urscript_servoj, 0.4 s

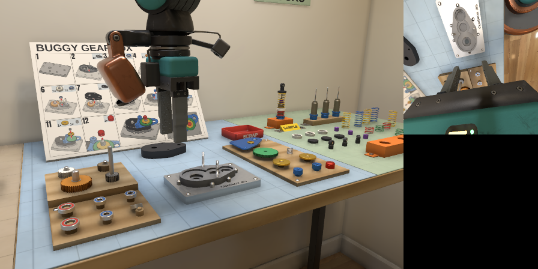R joints -8 -13 118 -1 76 -61, 506 60 915, 0 -1 -100, -93 36 0, 51. Camera 132 411 1044, 64 -73 -26, -75 -66 0
servoj([-0.1389, -0.2343, 2.0512, -0.0098, 1.3265, -1.0595])
rq_move(137)

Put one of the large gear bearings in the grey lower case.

servoj([-0.3424, -0.1157, 2.0113, -0.0026, 1.2440, -0.8581])
rq_move(165)
